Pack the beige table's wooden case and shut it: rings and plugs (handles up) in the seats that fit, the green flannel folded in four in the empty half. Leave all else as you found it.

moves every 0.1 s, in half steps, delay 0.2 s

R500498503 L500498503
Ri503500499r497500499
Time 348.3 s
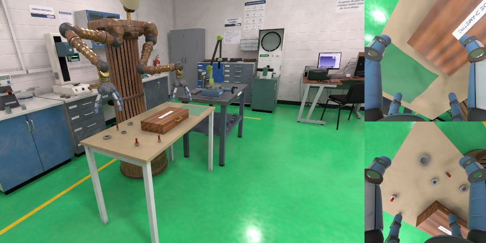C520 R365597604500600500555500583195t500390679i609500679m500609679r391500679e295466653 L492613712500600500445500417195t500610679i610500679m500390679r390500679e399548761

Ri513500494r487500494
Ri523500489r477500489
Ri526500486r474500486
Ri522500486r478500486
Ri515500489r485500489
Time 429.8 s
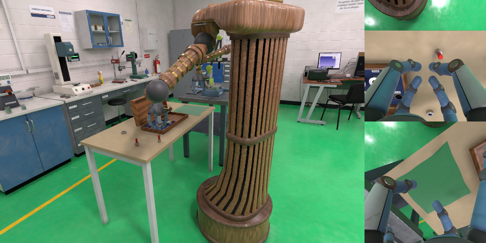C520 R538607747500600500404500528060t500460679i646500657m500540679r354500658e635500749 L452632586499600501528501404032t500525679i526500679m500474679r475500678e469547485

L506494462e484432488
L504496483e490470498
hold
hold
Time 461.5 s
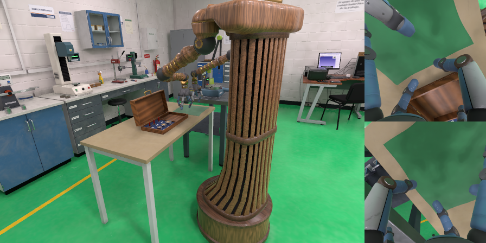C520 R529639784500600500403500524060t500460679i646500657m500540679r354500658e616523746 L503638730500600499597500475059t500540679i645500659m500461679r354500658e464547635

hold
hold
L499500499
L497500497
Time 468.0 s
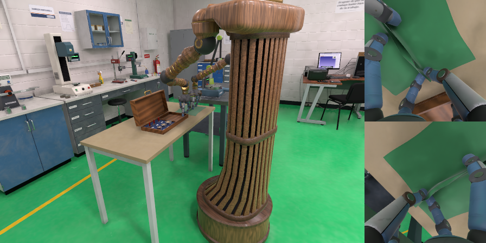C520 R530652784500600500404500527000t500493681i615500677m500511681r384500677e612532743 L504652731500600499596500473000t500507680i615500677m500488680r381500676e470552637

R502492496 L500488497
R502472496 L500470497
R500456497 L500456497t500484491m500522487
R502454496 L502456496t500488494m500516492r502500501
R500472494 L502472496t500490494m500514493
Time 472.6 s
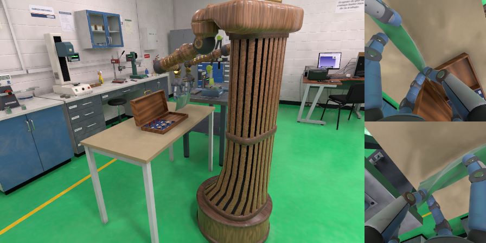C520 R515616792500600500404500529000t500494681i615500677m500511681r384500677e605512746 L488616739500600500596500471000t500508681i615500677m500488681r385500677e459534639

R573526458505500509500e590508504 L570526458507500510500t500488493m500517491e509522495
R568530459506500513500e595516497 L567530458506500513500t500486492m500519489e513524499
R564532463508500517500e600522491 L564534461509500516500t500485491m500521487e518522505
R563536465509500522500e600528485 L561536463510502520500t500483490m500523486
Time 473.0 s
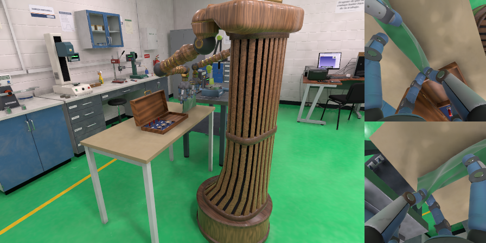C520 R531622784494600505404493528000t500494681i615500677m500511681r384500677e627512749 L503622731493600504596507472000t500508681i615500677m500488681r385500677e459539636

R558538466512500525500 L555538466513502523500t500482489m500525484
R555542466513500526500 L554542467514500525500t500481488m500526483
R551542467513500526500 L552542468514500525500
R548542470513500526500 L549542471513500526500e550520528
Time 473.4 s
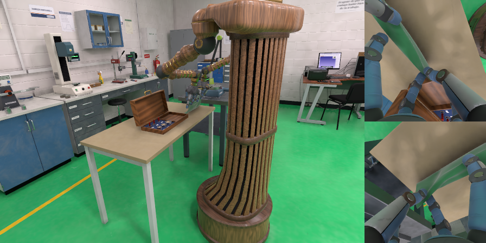C520 R544630777478597513407476527000t500493681i615500677m500511681r384500677e651517745 L516630724478597512593524472000t500507681i615500677m500488681r385500677e464544637

R545544472514500525500 L545544472513500526500m500526484e554520529
R545544472514500525500 L544544474513500523500e558526525
R541542474513500523500 L542542472513500523500e563530521
R535536476510500520500 L535536476510500520500e560526518
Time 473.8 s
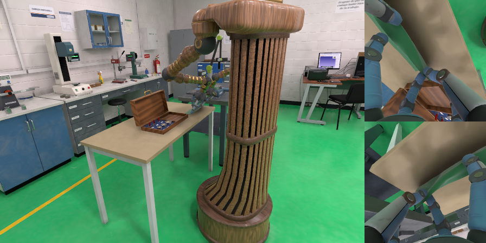C520 R554640771460589522414455524000t500493681i615500677m500511681r384500677e673531734 L527640718460589522586545476000t500507681i615500677m500488681r385500677e474549643

R528528480509500516500i501500500r500500499 L526528481509500516500t500482489i501500500r499500499e549520515
R515514489505500509500t500511492i508500496m500482488r492500496 L515516489t500489492i508500496m500518488r492500496
R503504494t500497497i517500491m500497495r483500491 L504502496503500503500t500505498i520500489m500503494r481500489
Rt500490498i522500487m500508498r477500486 Lt500513500i523500486m500492498r478500487
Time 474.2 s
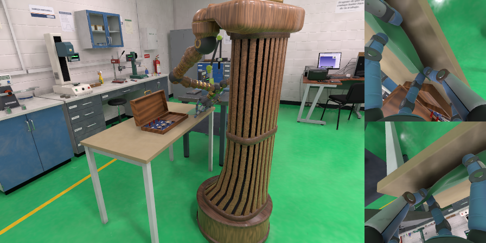C520 R562648767447580529422441519000t500493681i616500677m500511681r385500677e688545719 L534648713447580529578559481000t500507681i615500677m500488681r385500677e486555646

Rt500484501i520500487m499511499r481500487 Lt500515500i520500487m500490499
Rt500487500i515500488m499512501r485500488 Lt500510500i514500489m500489502r487500490
Rt500495500m500506501r490500492 L500498497t500503499m500495501r490500492
hold
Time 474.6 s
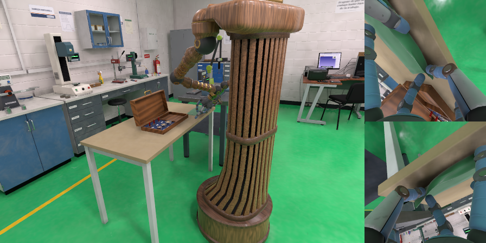C520 R562649766446579530422440519012t500484679i637500665m500516678r364500665e689546717 L535649713446579530578560481015t500518680i638500664m500484678r364500665e487556647

Lt500499500
Rm500499500
hold
hold
R512480489 L510480491
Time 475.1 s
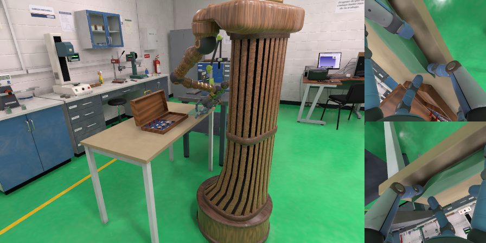C520 R562649766446579530422440519023t500479679i646500657m500521679r353500657e689546717 L535649713446579530578560481022t500521679i646500657m500479679r354500657e487556647

R523460484499500499500t500498499m500503500 L523462484499500499500t500503500m500497500
R522444485495500488500t500492499m500508500 L522446485493500490500t500509500m500491500e484482504
R513438491488500478500t500487500m500514500 L513440491490500480500t500514500m500486500e465476497
R502440496484500471500t500484500m500517500 L502442496486500472500t500515500m500484501e454480485
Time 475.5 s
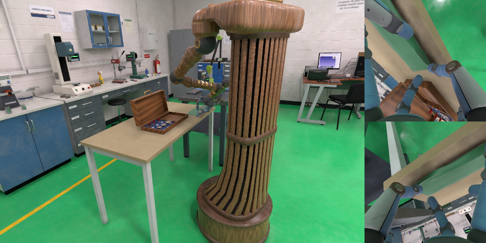C520 R566643765448580529421441520024t500478679i646500657m500522678r353500657e692543717 L538643711448580529579558480025t500523679i646500657m500478678r354500657e487555647

R494442500482498468500 L494446500483500469500e453482481
R497440503482496465500t500494500 L493450504482506471500
R507436505483494467500 L495456507481516474500t500501500m500498500
R522432510486486470500 L498466510482524481500t500506500m500494500
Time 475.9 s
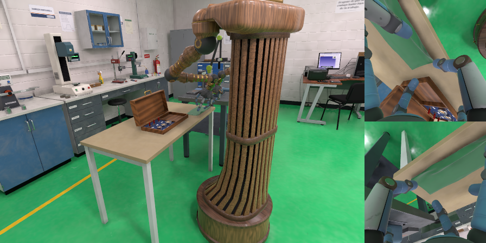C520 R567631764466592519411462525057t500461678i646500657m500538678r353500657e684521731 L539631711465592520588539474057t500539679i646500657m500462679r354500657e477550644

R538430515490476474500 L499474511488528487500t500511500m500489500
R549432521492470480500 L498482515489530491500t500512500m500488500e484474504
R557436524494468484500 L497488514490532492500e488472508
R560438527495466486500 L497492514492534494500t500503500
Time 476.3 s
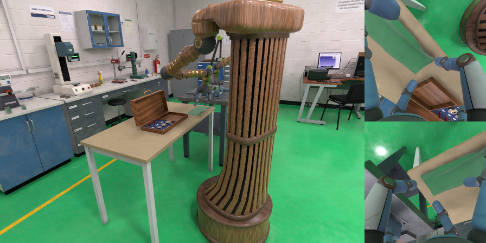C520 R574617767485598508402483515060t500460679i646500657m500540678r353500657e674498740 L539625714481597513585523454073t500547679i646500657m500454679r354500657e470546642

R560438527496466487500e512444489 L495494515493534495500
R558438525496466487500 L495496515494534497500
R554442524496468487500 L495498515496534498500
R543454518498476489500 L497500514496534498500
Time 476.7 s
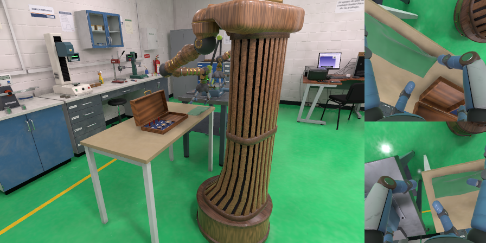C520 R588603773493600502401494489060t500460679i646500657m500540678r353500657e677484737 L539623718488599511571516431084t500552679i646500657m500448679r354500657e468541643

R531466513499482493500 L498500515496534498500e502482511
R515482505 L498498515496534498500e504480513
R504494499500498497500 L497498514497534500500e505484512
L497498514496534498500
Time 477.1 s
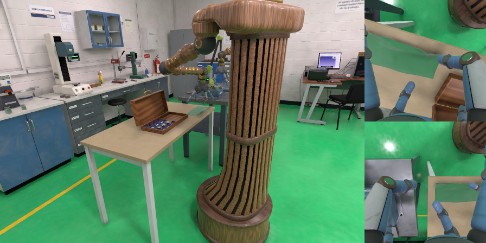C520 R597595777499600500404499472060t500460679i646500657m500540678r353500657e680477734 L538624721492599510549513414084t500552679i646500657m500448679r354500657e468537645

L497498514496534498500
L496498517496534498500
L498498515496536498500
L498498515497536500500e511484515
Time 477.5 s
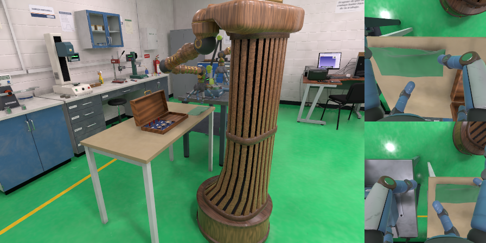C520 R597595777500600500404500472060t500460679i646500657m500540678r353500657e680476735 L538624725495600508524509403084t500552679i646500657m500448679r354500657e468534647

R500498497 L498500515497534500500
L496500517496534498500
L496502517496534498500
L498502518496534498500
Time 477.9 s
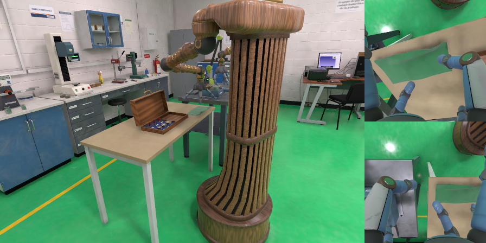C520 R597595777500600500404500472060t500460679i646500657m500540678r353500657e680476735 L537624729497600506497506400084t500552679i646500657m500448679r354500657e470531649

L498504521496534498500
L497506524497534500500e529490523
L497512530497532500500
L498526542497528500500
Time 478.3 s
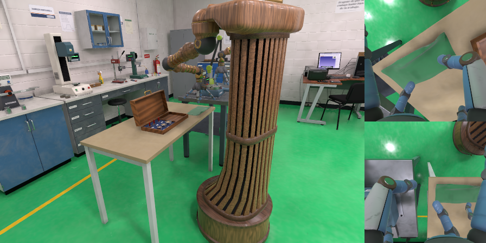C520 R597595777500600500404500472060t500460679i646500657m500540678r353500657e680476735 L537626734500600502470502405084t500552679i646500657m500448679r354500657e474530652

L499540552497520500500
L499538550500510500500
L500530535
L499516517
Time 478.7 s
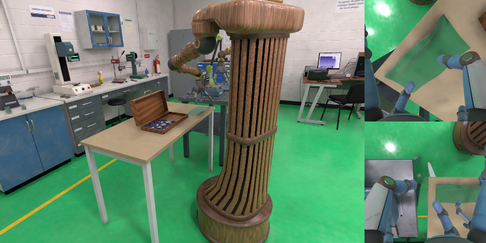C520 R597595777500600500404500472060t500460679i646500657m500540678r353500657e680476735 L537632745501600499452499412084t500552679i646500657m500448679r354500657e484531658

hold
hold
L499498496
L502502496
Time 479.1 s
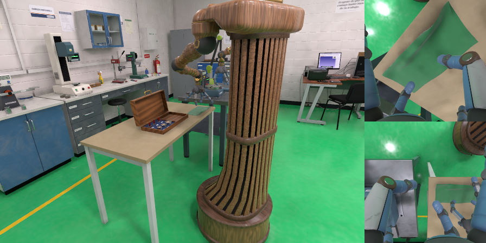C520 R597595777500600500404500472060t500460679i646500657m500540678r353500657e680476735 L536636749500600500452500412084t500552679i646500657m500448679r354500657e490533660

L502520493
L501538489
L499552487501502501500e524524500
L499560490e530526500
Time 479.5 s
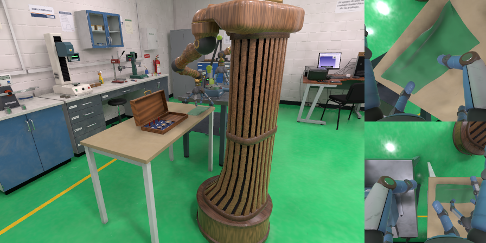C520 R597595777500600500404500472060t500460679i646500657m500540678r353500657e680476735 L537639748500600500452500412084t500552679i646500657m500448679r354500657e491535660

L499554493
L500540494
L499518496
hold
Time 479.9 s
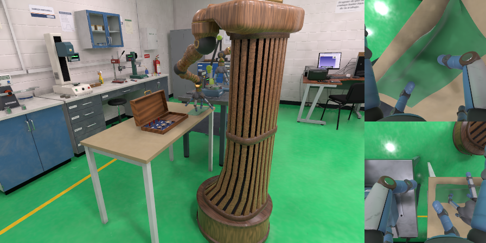C520 R597595777500600500404500472060t500460679i646500657m500540678r353500657e680476735 L537652747500600500451500413084t500552679i646500657m500448679r354500657e495540659

L499502496
Lt500497500m499503500
Lt500495500m499505500
L500502497
Lt500495500m500505500
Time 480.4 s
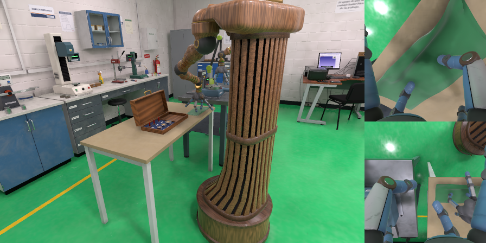C520 R597595777500600500404500472060t500460679i646500657m500540678r353500657e680476735 L537653747500600501451500413083t500551679i646500657m501449679r354500657e496542659

Lt500495500m500505500
Lt500495500
Lt500495500m500504500
Lt500496500m500504500
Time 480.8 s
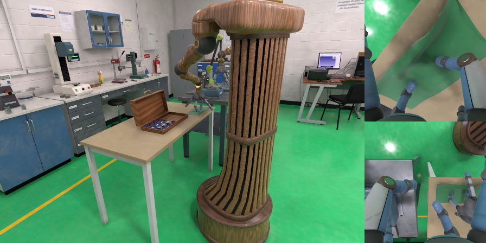C520 R597595777500600500404500472060t500460679i646500657m500540678r353500657e680476735 L536653747500600500451500413071t500545679i646500657m500454679r354500657e496542659

Lt500496500m500504500
Lt500496500m500504500
Lt500496500m500504500
Lt500496501m500504501
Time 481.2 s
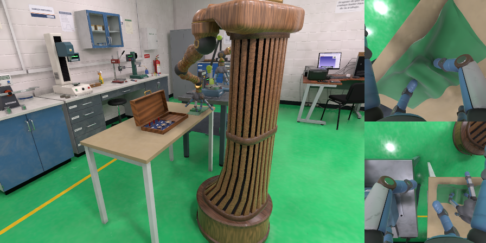C520 R597595777500600500404500472060t500460679i646500657m500540678r353500657e680476735 L536653747500600500451500413061t500539678i646500657m500459678r354500657e496542659

Lt500496501m500504501
Lt500496500m500504500
Lt500495500m500505500
Lt500495500m500505500
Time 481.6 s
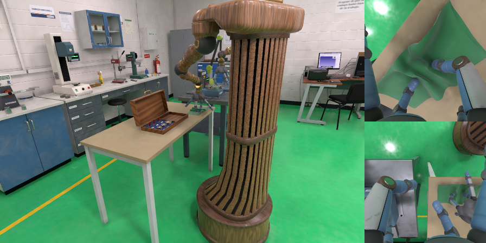C520 R597595777500600500404500472060t500460679i646500657m500540678r353500657e680476735 L536653747500600500451500413052t500534679i646500657m500463679r354500657e496542659

Lt500496500m500504500
Lt500496500m500505500
Lt500496500m500504500
Lt500496500m500504500
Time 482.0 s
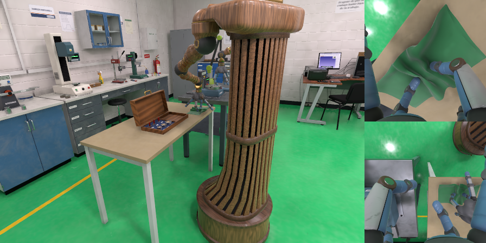C520 R597595777500600500404500472060t500460679i646500657m500540678r353500657e680476735 L536653747500600500451500413040t500528679i646500657m500468679r354500657e496542659

Lt500496500m500504500
Lt500496501m500504501
Lt500497501m500504501
Lt500496500m500504500
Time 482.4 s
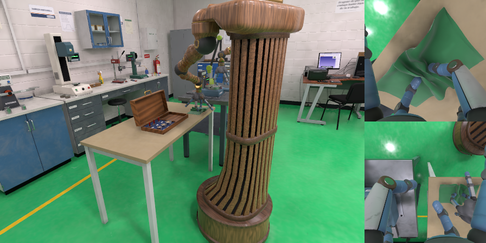C520 R597595777500600500404500472060t500460679i646500657m500540678r353500657e680476735 L536653747500600500451500413030t500523678i646500657m500473678r354500657e496542659

Lt500495500m500505500
Lt500495500m500505500
Lt500496500m500505500
Lt500496500m500505500
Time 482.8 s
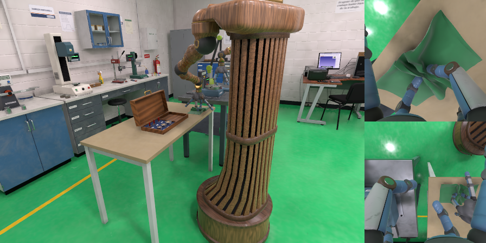C520 R597595777500600500404500472060t500460679i646500657m500540678r353500657e680476735 L536653747500600500451500413020t500517678i646500657m500478679r354500657e496542659

Lt500496500m500505500
Lt500496500m500505500
Lt500496500m500505500
Lt500495500m500505500
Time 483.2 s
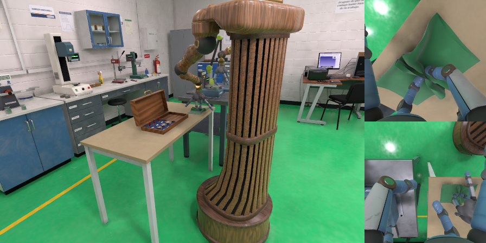C520 R597595777500600500404500472060t500460679i646500657m500540678r353500657e680476735 L537653747500600501451500413009t500512679i646500657m500484679r354500657e496542659

Lt500497499m500505498r501500501
Lt500491495i495500504m500513493r505500504
Lt500485491i493500506m500521487r507500506
Lt500484490i492500506m500523486r508500506
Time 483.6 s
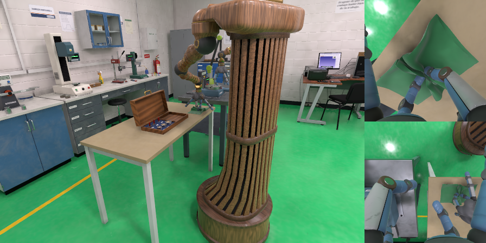C520 R597595777500600500404500472060t500460679i646500657m500540678r353500657e680476735 L537652747500600501451500413004t500510680i646500657m500486680r354500657e496542659

Li492500506r508500506
Li492500506r508500506
Li492500505r508500505
Li492500505r508500505
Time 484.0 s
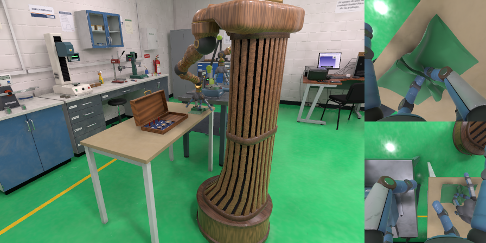C520 R597595777500600500404500472060t500460679i646500657m500540678r353500657e680476735 L537653747500600501451500413002t500509679i637500664m500487679r362500664e496542659

Li492500505r508500505
L499504496i492500505r508500505
Li491500505r509500505
Li491500504r509500504
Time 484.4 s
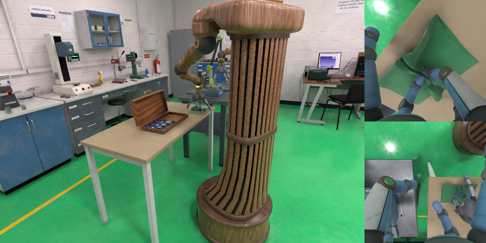C520 R597595777500600500404500472060t500460679i646500657m500540678r353500657e680476735 L537653747500600501451500413002t500509679i628500670m500488679r372500670e496542659

Li493500503r507500503
hold
Lr502500501
L500506494
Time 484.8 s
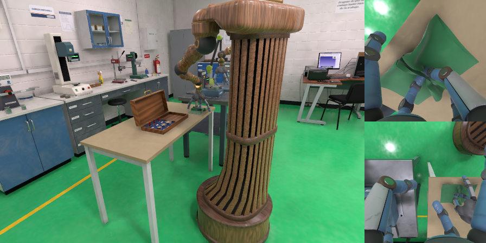C520 R597595777500600500404500472060t500460679i646500657m500540678r353500657e680476735 L536653747500600501451500413002t500509679i618500676m500488679r382500676e496542659

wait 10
L499508496
hold
L500504494
L500488494
L499470496
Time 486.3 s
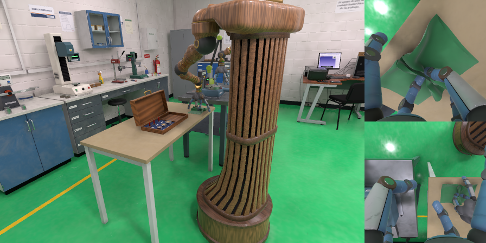C520 R597594777500600500404500472060t500460679i646500657m500540678r353500657e680476735 L536653747500600501451500413002t500509679i616500676m500488679r384500677e496542659

L499458496
L500458494
L502474496e502484509
hold
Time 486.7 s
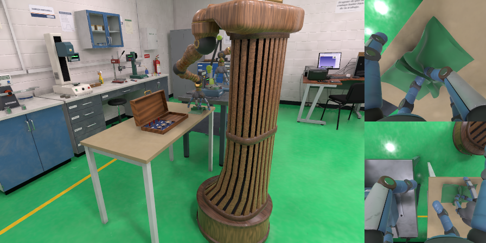C520 R597595777500600500404500472060t500460679i646500657m500540678r353500657e680476735 L536648747500600501451500413001t500509679i616500676m500488679r384500677e493540658

hold
hold
hold
hold
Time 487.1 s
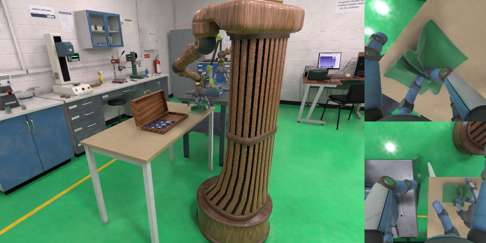C520 R597595777500600500404500472060t500460679i646500657m500540678r353500657e680476734 L537645747500600500451500413001t500509679i616500676m500488679r384500677e492537659

hold
L497474497
L494448497
L490430498500498500500
L490422495e479462503
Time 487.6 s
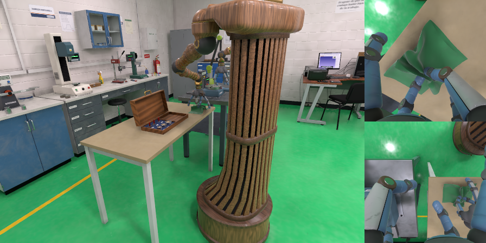C520 R597595777500600500404500472060t500460679i646500657m500540678r353500657e680476734 L536643747500600500451500413001t500509679i616500676m500488679r384500677e491536659

L482418492e472460499
L474426483500500500500e462464491
L455450468503500500500e444474478
L437474457504500499500e431490460
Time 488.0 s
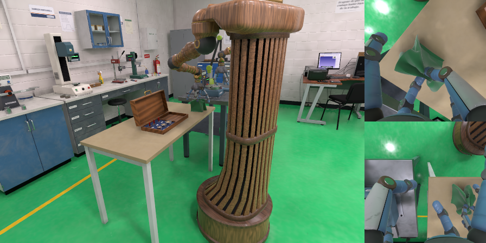C520 R597595777500600500404500472060t500460679i646500657m500540678r353500657e680476735 L534626747500600501452501412001t500509679i616500676m500488679r384500677e483528658

L430488450504500499500e430498453
L429492449504500499500e433498450
L430492450504500499500e437496449
L430492450504500502500
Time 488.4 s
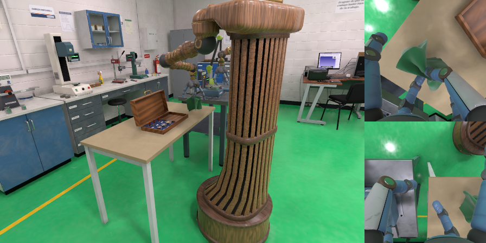C520 R597595777500600500404500472060t500460679i646500657m500540678r353500657e680476735 L521619738500600505452504412001t500509679i616500676m500488679r384500677e466524649

L432494449504500502500
L436496447504500499500
L443504444506500497500t500485491e451506437
L453512440507500499500e454506434
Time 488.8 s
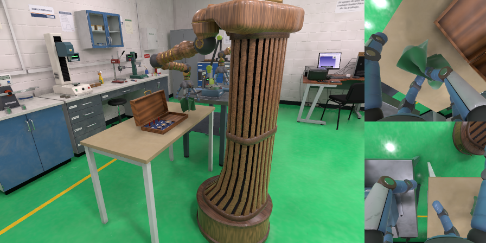C520 R597595777500600500404500472060t500460679i646500657m500540678r353500657e680476734 L506617728499600509452508413001t500509679i616500676m500488679r384500677e451523635

L460520439507500499500e459510434
L466524439509500498500
L465526440510502496500
L463526444513502496500
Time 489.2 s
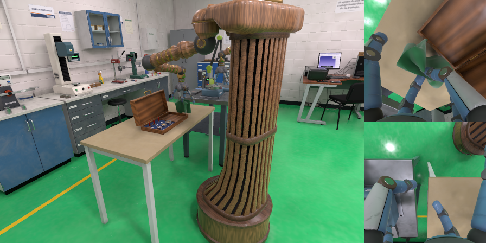C520 R597595777500600500404500472060t500460679i646500657m500540678r353500657e680476734 L495620715500599515452513413001t500508679i616500676m500488679r384500677e440525619

L463528447514500495500e471524415
L463530447514502495500e476522414
L464528449514502495500e481524414
L467530452514500495500e486526416
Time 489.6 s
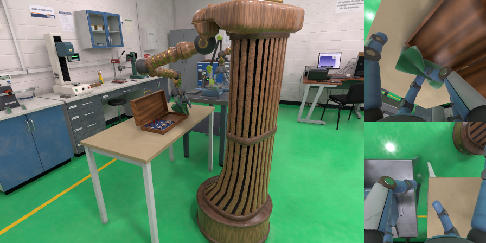C520 R597595777500600500404500472060t500460679i646500657m500540678r353500657e680476734 L487626704503597525452523416001t500508679i616500676m500487679r384500677e432530600

L468530453513500496500
L470530452512502495500
L473530452512502495500
L473530452510502496500
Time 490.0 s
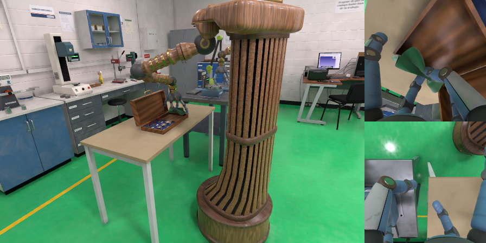C520 R597595777500600500404500472060t500460679i646500657m500540678r353500657e680476734 L479633694506594535452533419001t500508679i616500676m500487679r384500677e429535581

L473530452510500496500
L472530455511500498500e504510436
L476526459510502499500e504506448
L479522465509502498500e505504458
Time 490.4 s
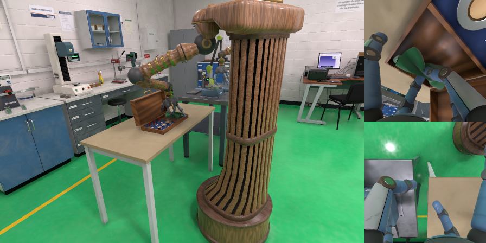C520 R597595777500600500404500472060t500460679i646500657m500540678r353500657e680476734 L473640684510590542452542423001t500508679i616500676m500487680r384500677e429540563

L488514478t500492494i507500497m500516490r492500497e503504476
Lt500504498i517500491m500503496r483500491
Lt500512500i525500485m500493499r478500487
Lt500512501i519500487m500491500
